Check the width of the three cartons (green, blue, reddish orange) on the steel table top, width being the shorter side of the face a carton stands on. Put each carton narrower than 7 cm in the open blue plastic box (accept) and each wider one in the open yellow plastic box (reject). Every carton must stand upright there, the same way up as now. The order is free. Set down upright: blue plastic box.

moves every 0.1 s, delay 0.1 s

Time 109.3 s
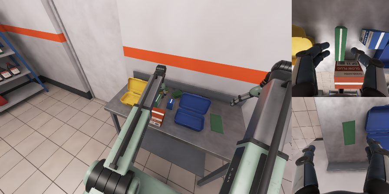C543 R647619356500600500410500543126t500425646i512574647m488574647e632566338 L526657418500600500590500457049t500534645i512467646m488467646e517600395

L500518500t500489500i500512500m500512500
L500513500t500489500i500511500m500511500
Lt500489500i500511500m500511500
Lt500496499i500503499m500503499
Lt500486493i500510495m500510495
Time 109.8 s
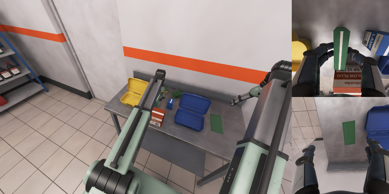C543 R646619354500600500410500544126t500425646i512574647m488574647e631566336 L525663416500600500590500457025t500522646i512479647m488479647e517604393

Lt500476488i500518492m500518492
R500499500 Lt500474487i500520492m500520492
Lt500474487i500521492m500521492
L499495500t500474488
L499485500
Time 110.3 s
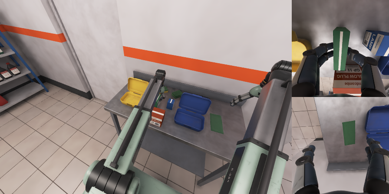C543 R646619354500600500410500544126t500425646i512574647m488574647e631566336 L525663416500600500590500457023t500520645i512480646m488480646e517604393

L501470498500501500500
L505454496500503500500
L511442491500508500500
L517436487500512500500
L523438481500517500500
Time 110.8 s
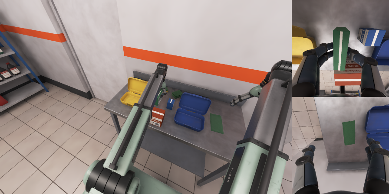C543 R647619356500600500410500543126t500425646i512574647m488574647e632566338 L528649417500600500588500453023t500520645i512480646m488480646e518594394

L529445477500521500500
L533458474500523500500
L535471473500525500500
L535483472500525500500
L535491472499525500500
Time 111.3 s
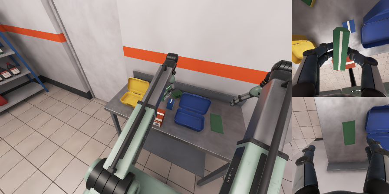C543 R647619356500600500410500543126t500425646i512574647m488574647e632566338 L540630407500600500570500428023t500520645i512480646m488480646e528577386

L535496472499525500500
L535498472499525500500
L535499472500525499500
L535498472500525499500
L535498472500525499500
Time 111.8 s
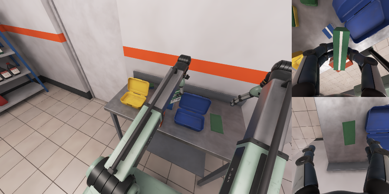C543 R647619356500600500410500543126t500425646i512574647m488574647e632566338 L555629396500600500540500408023t500520645i512480646m488480646e540576377

L535498473500525500500
L535499473500525500500
L535499472500525500500
L535502472500525500500
L535506472500526500500
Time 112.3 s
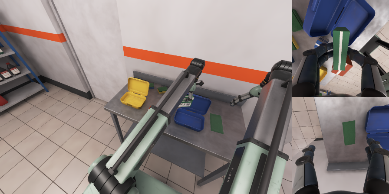C543 R647619356500600500410500543126t500425646i512574647m488574647e632566338 L569629385500600500505500400023t500520645i512480646m488480646e553576367

L535515473500525500500
L534524473499525499500
L532532474499523499500
L528537477500520499500
L522534482500516500500
